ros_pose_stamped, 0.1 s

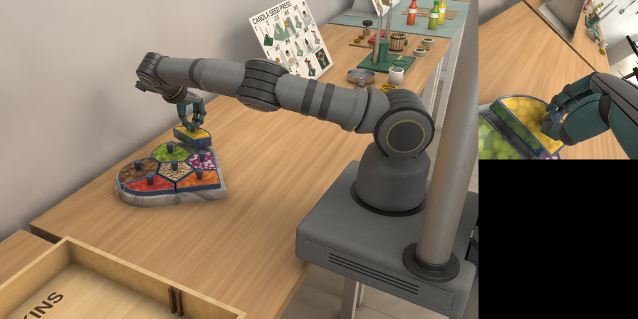R 599 -60 899, -1 -2 -100, -20 -98 2, 11, tips 13 27 104, 20 51 105, 6 51 105. Base. Camera -122 829 1467, 47 -72 -51, -85 -53 -2
pose: {position: {x: 0.5988, y: -0.0600, z: 0.8990}, orientation: {x: 0.995, y: -0.102, z: -0.004, w: 0.010}}
gripper: {position: 0.0109}
thumb: {thumb_x: 0.0129, thumb_y: 0.0272, thumb_z: 0.1040}
index: {index_x: 0.0201, index_y: 0.0508, index_z: 0.1051}
middle: {middle_x: 0.0057, middle_y: 0.0507, middle_z: 0.1050}
base: {forward: 0.0000, left: 0.0000, turn_left: 0.000}

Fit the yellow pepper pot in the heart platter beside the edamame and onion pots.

pose: {position: {x: 0.5987, y: -0.0602, z: 0.8934}, orientation: {x: 0.995, y: -0.103, z: -0.002, w: 0.009}}
gripper: {position: 0.0000}
thumb: {thumb_x: 0.0138, thumb_y: 0.0366, thumb_z: 0.1017}
index: {index_x: 0.0190, index_y: 0.0449, index_z: 0.1032}
middle: {middle_x: 0.0054, middle_y: 0.0458, middle_z: 0.1030}
base: {forward: -0.0001, left: 0.0000, turn_left: 0.000}
